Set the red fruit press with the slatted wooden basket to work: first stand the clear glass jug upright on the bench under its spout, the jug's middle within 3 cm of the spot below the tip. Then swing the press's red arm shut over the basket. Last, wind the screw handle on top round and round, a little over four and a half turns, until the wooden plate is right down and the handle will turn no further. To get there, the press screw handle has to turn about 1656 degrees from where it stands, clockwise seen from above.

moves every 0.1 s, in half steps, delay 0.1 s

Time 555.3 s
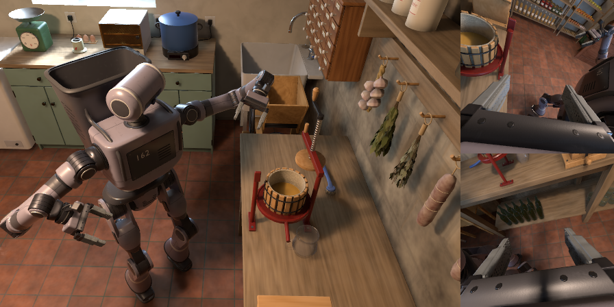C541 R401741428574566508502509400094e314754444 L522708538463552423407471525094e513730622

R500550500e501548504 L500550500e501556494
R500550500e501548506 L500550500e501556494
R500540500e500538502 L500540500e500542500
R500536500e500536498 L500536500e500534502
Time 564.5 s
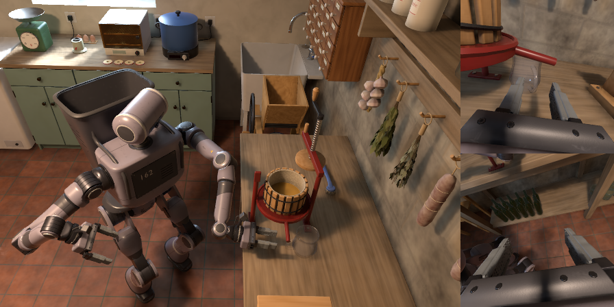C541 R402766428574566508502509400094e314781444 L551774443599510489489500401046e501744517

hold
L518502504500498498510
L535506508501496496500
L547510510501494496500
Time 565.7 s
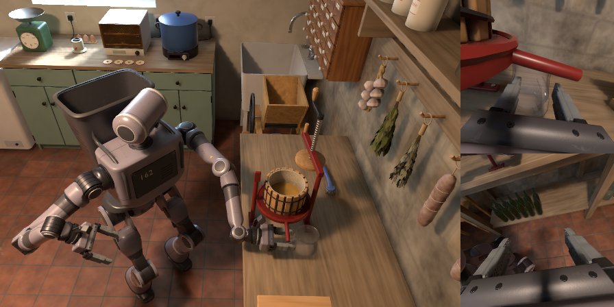C541 R402766428575566508502509400094e314781444 L569776445600507494494501400056e500752516

L500500500500500500460
L500500500500500500460
L500500500500500500460
hold
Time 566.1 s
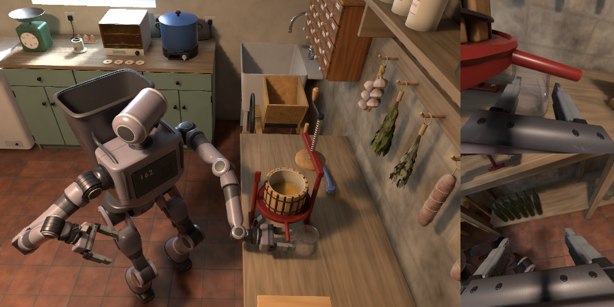C541 R402766428575566508502509400094e314781444 L569776445600507494493501400052e500752516

L500500500500500502463
L500502500
L500500500500500500500
hold
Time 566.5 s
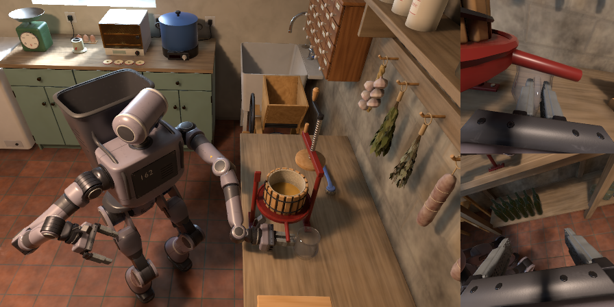C541 R402766428575566508502509400094e314781444 L569776445599508493493501400017e500752516

hold
L500496500
L500492500
L500490500
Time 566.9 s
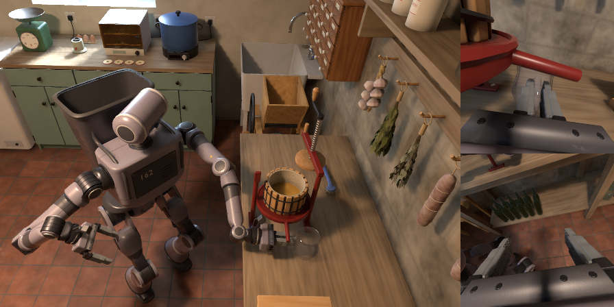C541 R402767428574566508502509400094e314781444 L569776445599508494493501400016e500752516

hold
hold
hold
L483498492
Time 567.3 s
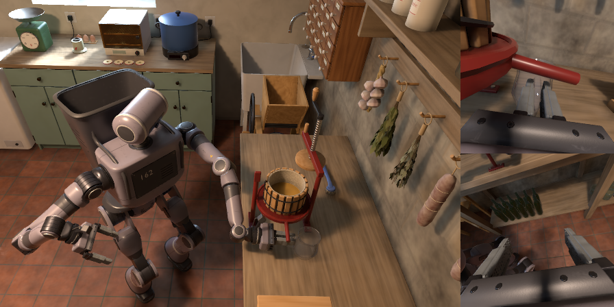C541 R402766428575566508502509400094e314781444 L569775445600508493493501400016e500751516

L466496485
L456496476500504500500
L454496476500508500500
L453498473500512498500
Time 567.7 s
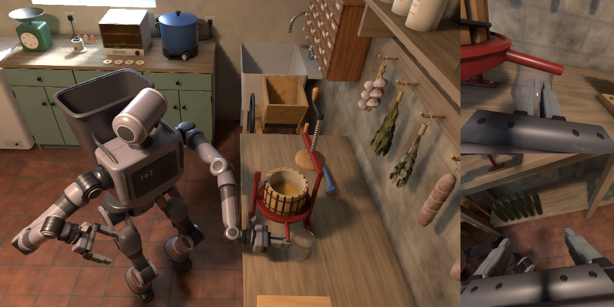C541 R402766428574566508502509400094e314781444 L562774441599508492492501400016e498751514

L453500473500514498500
L454500474500516500500
L460502477500516500500
L475506484500510500500
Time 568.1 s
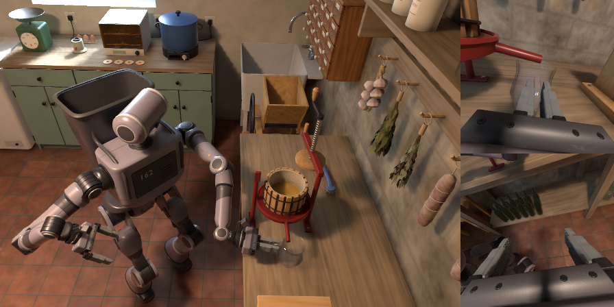C541 R402766428574566508502509400094e314781444 L552774436598507481481501402016e497748514

L489512494
hold
hold
L500504498
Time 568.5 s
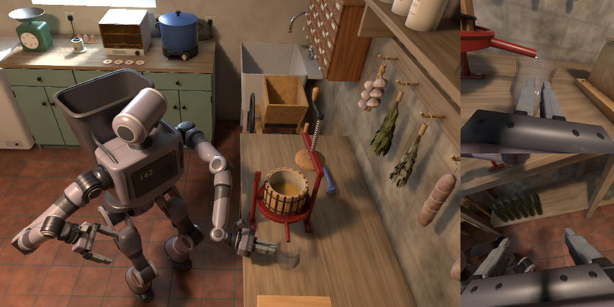C541 R401766428575566508502509400094e314781444 L549776434597506479478501402016e497748514

hold
L500500500500500500500
hold
hold
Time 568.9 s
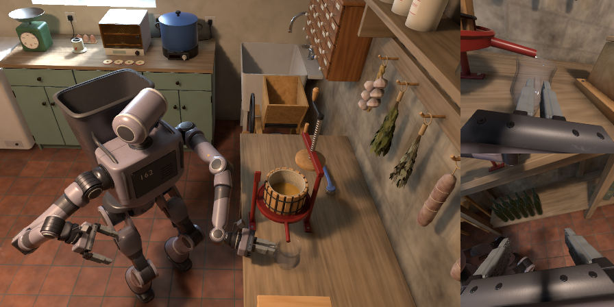C541 R402767428575566508502509400094e314781444 L549776434597506479479501402016e497748514

hold
L500500500500500500530
hold
hold
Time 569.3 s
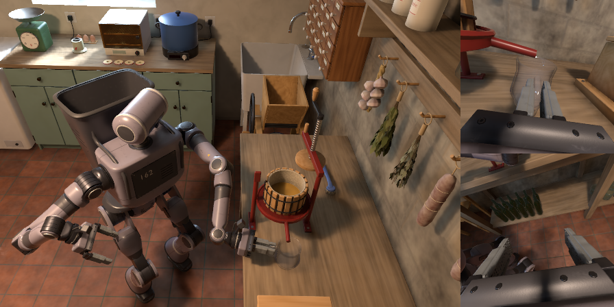C541 R402766428575566508502509400094e314781444 L549776434597507479479501402016e497748514

hold
hold
hold
hold
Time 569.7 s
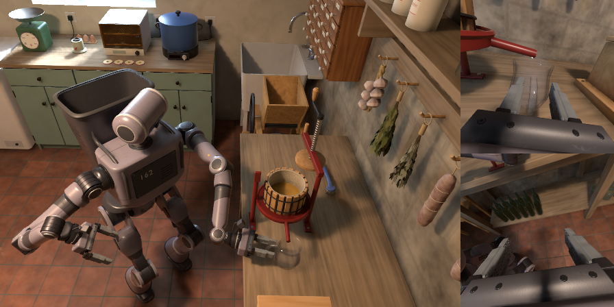C541 R402766428575566508502509400094e314781444 L549776434597507479479501402046e497748514

L487500501
L470498506502502502500
L455496511
L448492513
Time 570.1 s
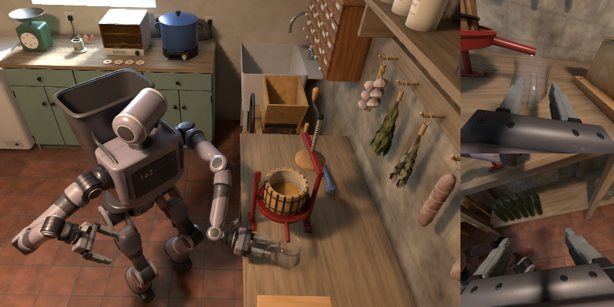C541 R402766428575566508502509400094e314781444 L545776435597508478478502403046e497747514

L453494510
L466494507
L481496504
hold
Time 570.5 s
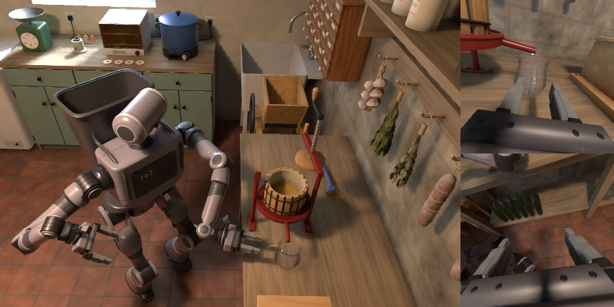C541 R402766428575566508502509400094e314781444 L535774437597508478477502403046e497743515

hold
hold
R500498500 L500500500
R500490500e500490500 L500492500e498492498
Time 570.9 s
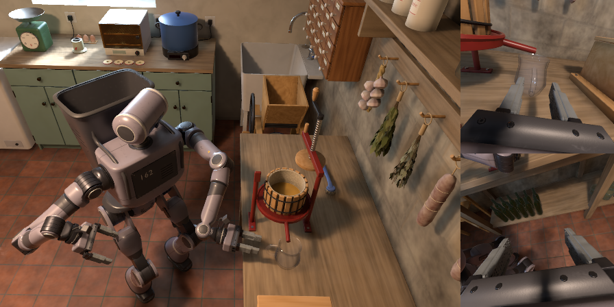C541 R402766428575566508502509400094e314781444 L535774437597508478478502403046e497743514

R500478500e500478500 L500478500e498478498
R500468500e500466500 L500466500e498466500
R500458500e500458498 L500458500e500460500
R500448500e501450494 L500448500e500454500
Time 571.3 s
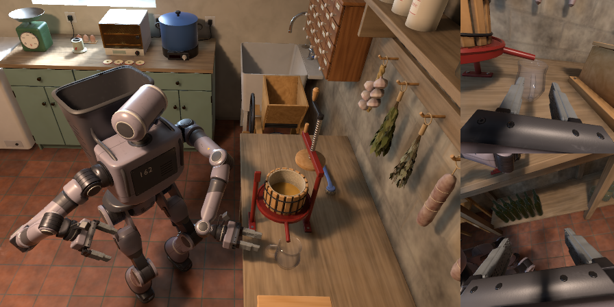C541 R402761428574566508502509400094e314776443 L535768437597508478478502403046e497739514

R500452500e501454496 L500452500e500456500
R500460500e500460500 L500460500e500460500
R500462500e500462500 L500462500e500462500
R500464502e500464500 L500462500e498464500
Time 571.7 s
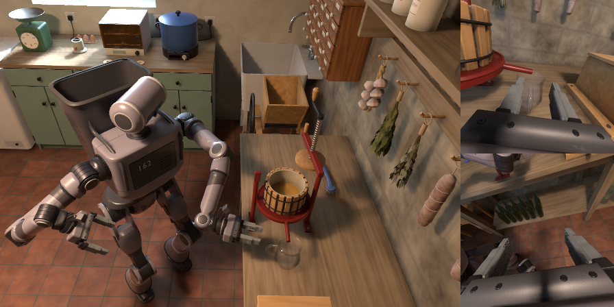C541 R401750427574566508502509400094e314766443 L535758437597508478478502403046e497729515

R500464500e500466500 L502464500e500466500
R500466500e502466502 L500466500e498466500
R500464500e500462502 L500464500e498464498
R500462500e500462500 L500462500e498462500
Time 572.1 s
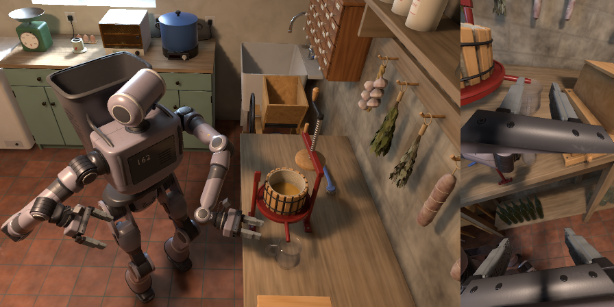C541 R401742428574566508502509400094e314758443 L535750437597508478478502403046e497721515

R500462500e500462500 L500462500e500462500
R500464500e500462502 L500464500e500464500
R500464500e500464502 L500464502e500464500
R500462500e502464500 L500462500e498464500
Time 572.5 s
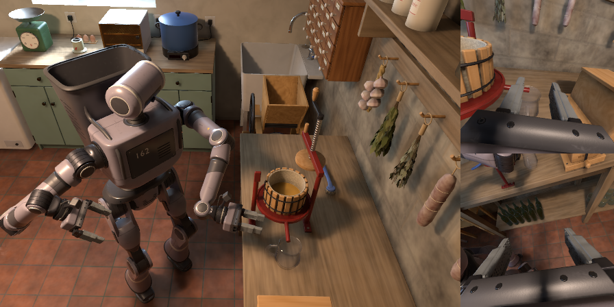C541 R401735428574566508502509400094e314749443 L535743437597508478478502403046e497712515

R500462500e500462500 L500462500e498462498
R500468500e500466502 L500468500e498466498
R500478500e501474506 L500478500e498474498
R500490500 L500490500
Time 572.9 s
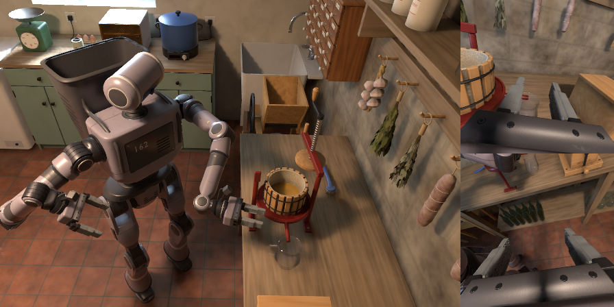C541 R401726428575566508502509400094e314741443 L535734437597508478478502403046e497704515

hold
hold
hold
hold
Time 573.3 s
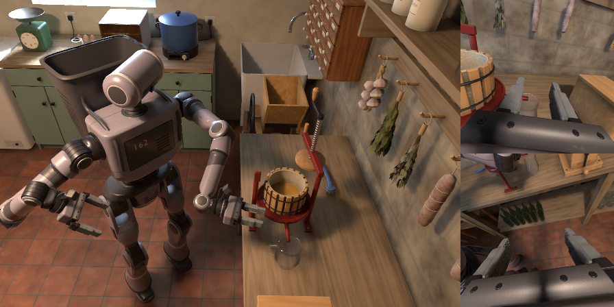C541 R401726428574566508502509400094e314740444 L535734437597508478478502403046e497702514

L501480513
L504460528501498504500
L507440542501498506500
L507426553500500508500e530418549
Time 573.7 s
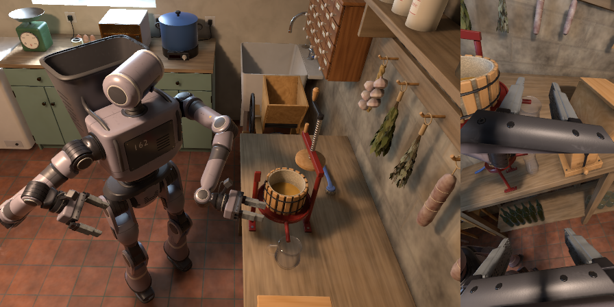C541 R401726428575566508502509400094e314740444 L536728442597510479478502402046e500698517

L509422561502500509500e528412559
L510426568502500509500e530426568
L513434572502502511500
L516442577502502511500
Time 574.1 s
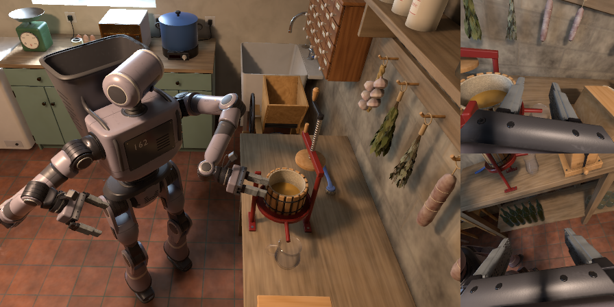C541 R401726428575566508502509400094e314740444 L538711455596516478477501403046e507682530

L518456586502504511500
L521470591504504511500
L527482594504506511500
L531490595503506513500e529494615
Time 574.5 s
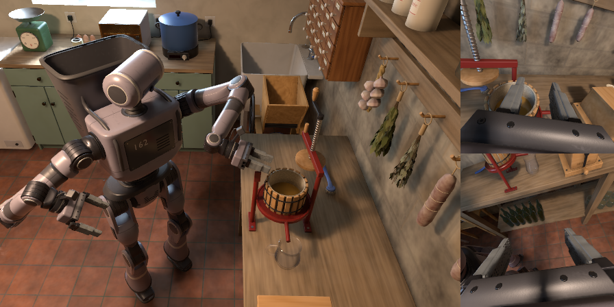C541 R401726428575566508502509400094e314740444 L542703475593525475473501404046e515673551

L533498593503506513500e522504617
L536502592503508513500e521526619
L538506590504508511500
L540506590504508511500
